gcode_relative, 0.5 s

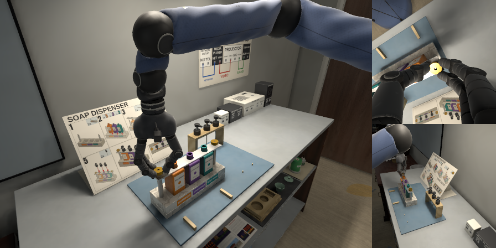R 602 374 988, -1 1 -100, 40 92 0, 16, tips 0 -20 176, 15 19 178, -15 18 178. Base. Camera 165 552 1341, 77 -48 -42, -54 -84 -3

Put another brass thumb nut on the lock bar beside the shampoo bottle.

G91 G1 X-0.6 Y0.7 Z1.8 A-0.1 B0.0 C-14.7 S17.5
M100 (thumb) 0.0 -15.9 5.6
M100 (index) 0.0 12.1 3.7
M100 (middle) 0.0 12.1 3.8
